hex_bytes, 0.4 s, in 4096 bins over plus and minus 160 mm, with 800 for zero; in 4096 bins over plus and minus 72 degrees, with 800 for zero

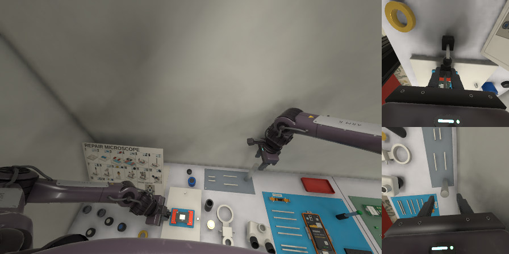R 333 612 327, 0 100 0, 9 0 100, 55. L -122 788 136, 33 94 -3, 9 0 100, 25. Base. Head 5 48. Camera 837, 0 74 67, 100 0 0

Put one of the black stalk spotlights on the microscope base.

7FF7FC7FE8008008007F580F7F28568037FC7F2FFF800800800800800
